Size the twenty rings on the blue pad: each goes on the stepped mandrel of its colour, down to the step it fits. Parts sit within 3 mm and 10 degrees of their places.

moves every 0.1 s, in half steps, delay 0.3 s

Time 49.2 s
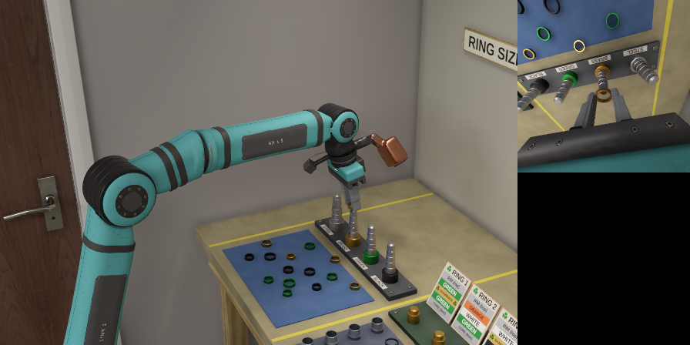C526 R545727662519598507463500593028

R499564498
R499554498
R499538498
R499524498
R499512498
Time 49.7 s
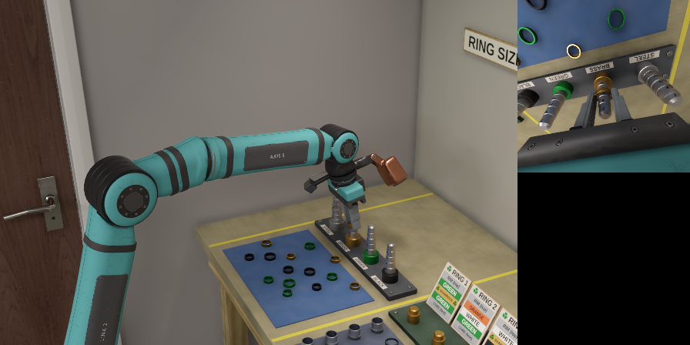C526 R545741662519598507463500593028

hold
hold
R498500500500500500510
R498500500500500500508
hold
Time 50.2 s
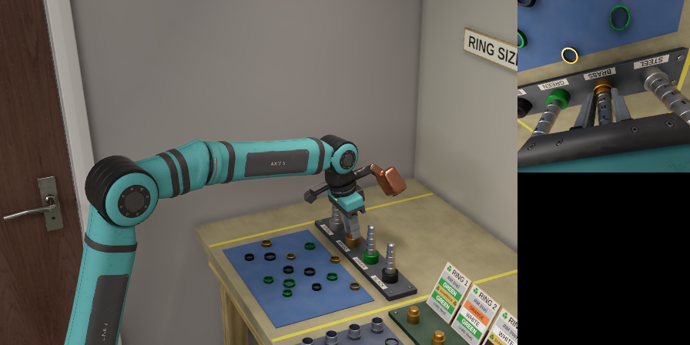C526 R545745662519598508463500593028

hold
R497496497
R485494492
R469494486
R437490482
R406490480
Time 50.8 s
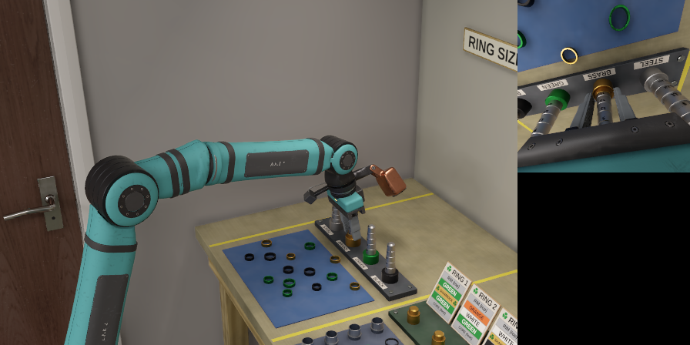C526 R545746662519598508463500593036

R383494491
R371498502
R368502518
R368506526
R368508531
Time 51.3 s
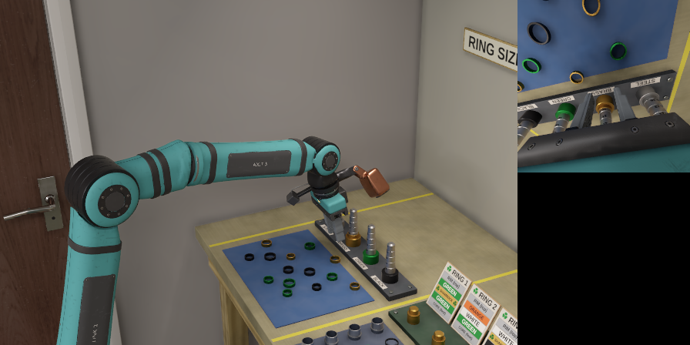C526 R529744659520598508463500593036

R372512532
R385514531
R401514527
R425512518
R448508510
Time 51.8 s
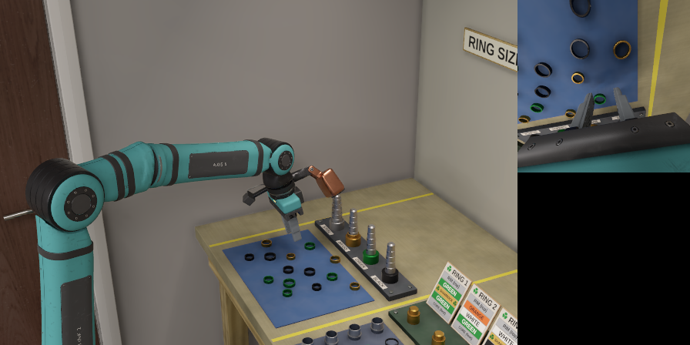C526 R503747665520598507463500593036

R472504503
hold
hold
hold
R499508498
